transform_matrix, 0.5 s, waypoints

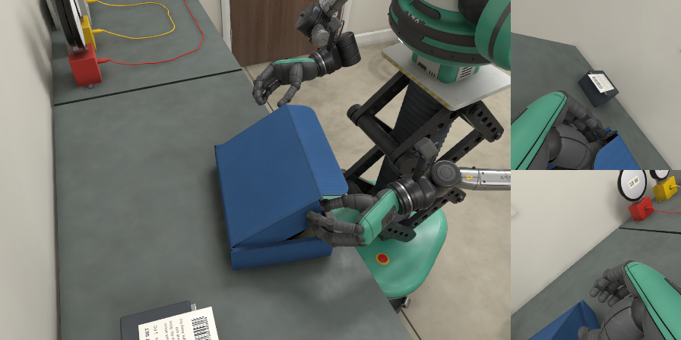R 467 -21 148, 74 56 -38, 60 -80 0, 42, tips 15 17 124, 21 74 126, 4 74 126, -13 74 121, -28 76 110. L 526 298 135, 73 -64 -23, -63 -76 13, 2, tips 17 -39 124, 21 -55 126, 3 -57 126, -13 -55 121, -28 -50 110. Base. Camera 797 648 687, -28 -64 -72, -92 40 1
right matrix: 0.307 0.602 0.737 0.467 0.227 -0.798 0.558 -0.021 0.924 -0.004 -0.381 0.148; gripper: 0.042; thumb: 0.015 0.017 0.124; index: 0.021 0.074 0.126; middle: 0.004 0.074 0.126; ring: -0.013 0.074 0.121; little: -0.028 0.076 0.110
left matrix: 0.255 -0.633 0.731 0.526 -0.050 -0.763 -0.644 0.298 0.966 0.128 -0.226 0.135; gripper: 0.002; thumb: 0.017 -0.039 0.124; index: 0.021 -0.055 0.126; middle: 0.003 -0.057 0.126; ring: -0.013 -0.055 0.121; little: -0.028 -0.050 0.110
base: 0.000 0.000 0.000

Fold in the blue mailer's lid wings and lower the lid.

right matrix: 0.290 0.849 0.442 0.465 0.731 -0.495 0.470 0.024 0.617 0.187 -0.764 0.206; gripper: 0.041; thumb: 0.015 0.019 0.124; middle: 0.004 0.075 0.126; ring: -0.013 0.075 0.121; little: -0.028 0.076 0.109
left matrix: 0.263 -0.639 0.723 0.526 -0.046 -0.757 -0.652 0.299 0.964 0.138 -0.229 0.133; gripper: 0.000; thumb: 0.019 -0.059 0.116; index: 0.020 -0.049 0.124; middle: 0.004 -0.049 0.123; ring: -0.012 -0.052 0.120
